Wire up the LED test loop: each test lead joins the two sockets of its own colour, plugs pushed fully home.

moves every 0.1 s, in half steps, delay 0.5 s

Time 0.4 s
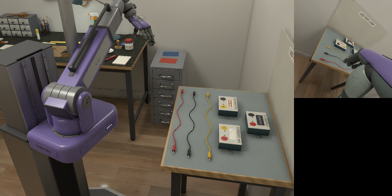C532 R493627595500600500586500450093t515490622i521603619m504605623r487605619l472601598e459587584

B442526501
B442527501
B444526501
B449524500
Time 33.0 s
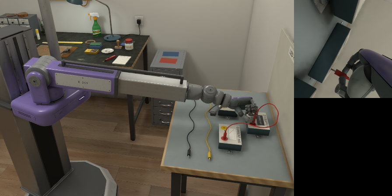C532 R615682493550528418585501553000t518536604i519558604m507532572r492529565l483531557e541661521

R499504499t502521486i504482487r500500498
R499506499t503523483i505481485l501500500
R497508497t504525480i505480483
R497510497
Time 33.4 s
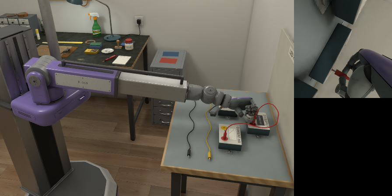C532 R615683493551528418585501553000t518537604i519557603m507532571r492529565l483531558e541661520

R497510497
R497512497
R497510497
R499512496
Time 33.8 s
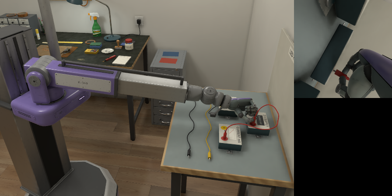C532 R615684493551528418585501553000t517537604i519556602m507532570r492529564l483531557e542662520

R499514496
R499514496
R499514496499500501500
hold
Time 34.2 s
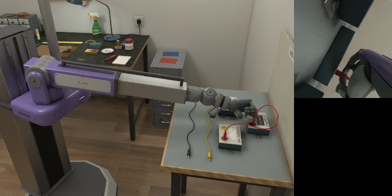C532 R614685493551528419585501553000t517538604i519556602m507532570r492529564l483531556e541664520

hold
R499506496t504519486i504483487
R499502496t501507496i501494496r500500499
R499498496t500499500i500501500r500500501l501500500
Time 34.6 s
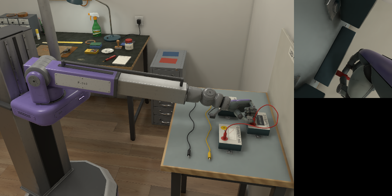C532 R614686493551528419585501553000t516538604i519557603m507532570r492529564l483531556e542664521

R499496496r499500500l499500500
Rt500499499r500500499l499500500
R499494499t500499499i500500501r500500499l501500500
R491482508t500497500i499502501l501500500
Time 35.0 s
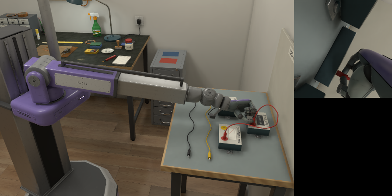C532 R614686493551529419585501553000t516538604i519557603m507532570r492529564l483531556e541664520

R484466521t501494500i499506501m500500504r500500503l501500504
R478444529501500499500i499506501m500501507r500499506l500500505
R475432532503502500500t501498500m500500509r499501510l500500509
R468436539513506502500t501500500i500501501m500503510
